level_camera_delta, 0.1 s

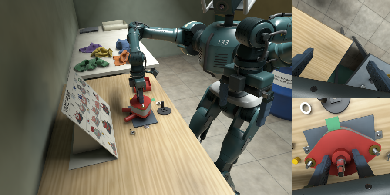R -70 525 918, 0 100 1, 24 1 -97, 45. L 232 335 483, 0 100 0, 50 0 -86, 110. Base. Camera 624, -4 49 87, 100 8 0

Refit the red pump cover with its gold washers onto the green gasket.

R500500500500500500504 L500500500 B500500500
